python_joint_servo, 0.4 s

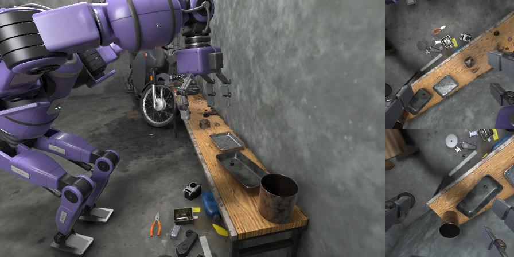R joints 148 65 -87 78 100 -97 72, 752 -163 255, 7 -8 -99, 47 88 -3, 128. L joints 161 83 -81 102 118 -110 57, 580 197 368, 0 0 -100, 0 100 0, 128. Torso joints 122. Camera 849 -687 459, -22 88 -43, 97 22 -4
right.servo_j([2.581, 1.133, -1.516, 1.354, 1.744, -1.699, 1.256])
right.gripper.move(0.128)
left.servo_j([2.802, 1.455, -1.421, 1.777, 2.053, -1.916, 0.997])
left.gripper.move(0.128)
torso.move(0.122)

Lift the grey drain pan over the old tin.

right.servo_j([2.523, 0.927, -1.575, 1.151, 1.681, -1.594, 1.408])
left.servo_j([2.802, 1.454, -1.421, 1.776, 2.054, -1.916, 0.997])
